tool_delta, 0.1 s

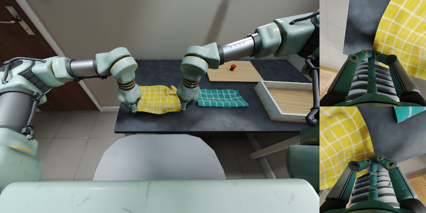R 118 445 321, 3 100 2, 58 0 -82, 1, tips 0 -4 147, 7 3 148, -10 8 148. L -123 444 311, -3 100 2, 61 0 79, 0, tips 0 4 147, 6 -4 148, -7 -8 148. Base. Camera 1279, 0 81 58, 100 0 0

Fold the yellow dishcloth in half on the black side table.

R500501492500500500508t500514491i480489486m521486486 L500499492500500500511t500484490i481511486m519515487 B500500500
